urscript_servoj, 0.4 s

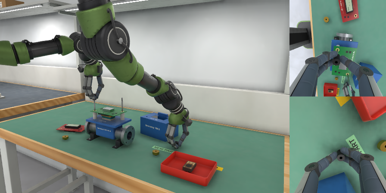R joints 14 15 50 -30 -30 -135, 550 -366 21, 0 0 -100, -80 60 0, 7, tips 0 -8 145, 12 15 146, -12 16 147. L joints -32 2 99 -16 -66 -152, 476 1 206, -4 -1 -100, 99 -12 -3, 7, tips 0 13 145, 12 -9 146, -12 -13 146. Torso joints 837. Base. Camera -292 -606 404, 89 42 -21, 42 -91 0
servoj([0.2419, 0.2553, 0.8716, -0.5254, -0.5278, -2.3603]) # right
rq_move(241) # right
set_thumb([0.000, -0.008, 0.145]) # right
set_index([0.012, 0.015, 0.146]) # right
set_middle([-0.012, 0.016, 0.147]) # right
servoj([-0.5597, 0.0263, 1.7323, -0.2780, -1.1489, -2.6612]) # left
rq_move(241) # left
set_thumb([0.000, 0.013, 0.145]) # left
set_index([0.012, -0.009, 0.146]) # left
set_middle([-0.012, -0.013, 0.146]) # left
set_torso([0.837])
set_base([0.000, 0.000, 0.0000])

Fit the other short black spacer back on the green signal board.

rq_move(255) # right
set_thumb([0.000, -0.002, 0.143]) # right
set_index([0.012, 0.010, 0.145]) # right
set_middle([-0.012, 0.010, 0.145]) # right
servoj([-0.5595, 0.0267, 1.6136, -0.2944, -1.0378, -2.6256]) # left
rq_move(255) # left
set_thumb([0.000, 0.006, 0.143]) # left
set_index([0.012, -0.004, 0.144]) # left
set_middle([-0.012, -0.005, 0.144]) # left
set_base([0.000, 0.000, -0.0004])
